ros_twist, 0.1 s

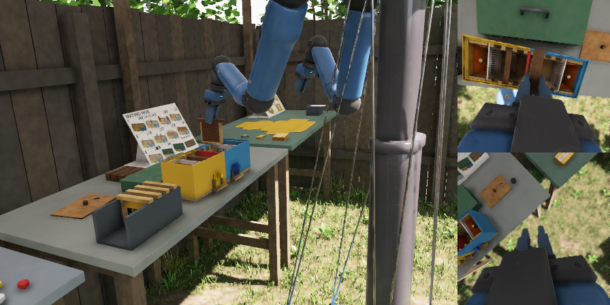R 448 -433 343, 51 -17 -85, -31 -95 0, 19. L 607 -4 262, 30 6 -95, 18 -98 -1, 19. Base. Camera -438 1061 505, 65 -72 -25, -75 -66 -6

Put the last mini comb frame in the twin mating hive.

right_twist: {linear: {x: 0.000, y: 0.000, z: 0.000}, angular: {x: 0.00, y: 0.00, z: 0.00}}
right_gripper: {position: 0.019}
left_twist: {linear: {x: 0.025, y: -0.116, z: -0.056}, angular: {x: 0.00, y: 0.00, z: 0.00}}
left_gripper: {position: 0.000}
cmd_vel: {linear: {x: 0.000, y: 0.000}, angular: {z: 0.00}}
